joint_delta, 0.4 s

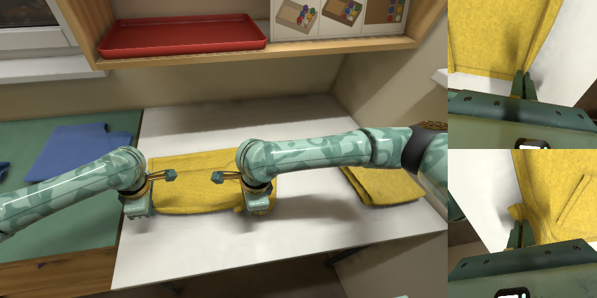R joints 78 35 -95 117 97 -100 26, 389 -115 807, 0 0 -100, 100 -1 0, 5. L joints 62 39 -76 109 95 -109 12, 426 161 784, -1 0 -100, -100 -1 1, 3. Torso joints 285. Base. Head -9 49. Camera 165 -12 1317, 65 -10 -75, -15 -99 0

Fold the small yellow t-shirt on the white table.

R547493513478577475486501 L520495504480541486491497 B500500500
